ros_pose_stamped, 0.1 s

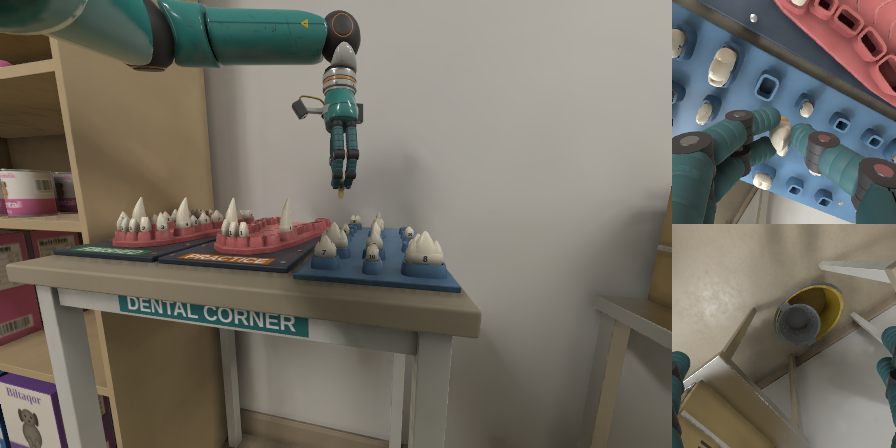R 433 -72 196, 0 0 -100, 0 100 0, 126, tips 0 -75 146, 12 74 147, -12 74 147. L 459 364 110, 1 -1 -100, 52 85 0, 7, tips 0 12 146, 12 -10 147, -12 -12 147. Base. Head 46 8. Camera 159 66 88, 69 71 -14, 72 -70 0
right_pose: {position: {x: 0.4334, y: -0.0717, z: 0.1962}, orientation: {x: 0.000, y: -1.000, z: -0.001, w: 0.000}}
right_gripper: {position: 0.1261}
right_thumb: {thumb_x: 0.0000, thumb_y: -0.0749, thumb_z: 0.1456}
right_index: {index_x: 0.0115, index_y: 0.0736, index_z: 0.1467}
right_middle: {middle_x: -0.0115, middle_y: 0.0736, middle_z: 0.1467}
left_pose: {position: {x: 0.4592, y: 0.3642, z: 0.1102}, orientation: {x: 0.272, y: 0.962, z: -0.002, w: 0.004}}
left_gripper: {position: 0.0067}
left_thumb: {thumb_x: 0.0000, thumb_y: 0.0125, thumb_z: 0.1458}
left_index: {index_x: 0.0115, index_y: -0.0105, index_z: 0.1473}
left_middle: {middle_x: -0.0115, middle_y: -0.0121, middle_z: 0.1469}
base: {forward: 0.0000, left: 0.0000, turn_left: 0.000}
head: {pan: 0.800, tilt: 0.145}

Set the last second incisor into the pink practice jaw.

right_pose: {position: {x: 0.4334, y: -0.0717, z: 0.1962}, orientation: {x: 0.000, y: -1.000, z: 0.000, w: 0.000}}
left_pose: {position: {x: 0.3994, y: 0.3874, z: 0.1082}, orientation: {x: 0.225, y: 0.974, z: -0.005, w: 0.002}}
left_gripper: {position: 0.0000}
left_thumb: {thumb_x: 0.0000, thumb_y: 0.0082, thumb_z: 0.1448}
left_index: {index_x: 0.0115, index_y: -0.0069, index_z: 0.1462}
left_middle: {middle_x: -0.0115, middle_y: -0.0087, middle_z: 0.1458}
base: {forward: 0.0000, left: 0.0001, turn_left: 0.000}
